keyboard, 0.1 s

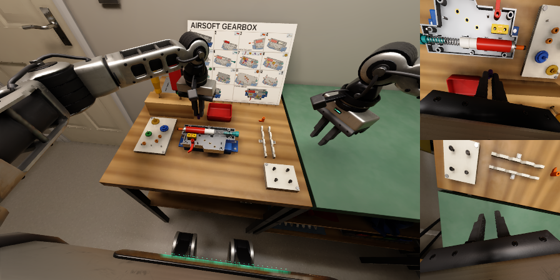R 318 337 274, 0 100 0, -32 0 95, 22. L -40 361 408, 0 100 0, -96 0 26, 10. Base. Head 6 52. Camera 439, 0 79 62, 100 0 0

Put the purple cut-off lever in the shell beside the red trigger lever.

L> d1 r5 s10 e8 x3
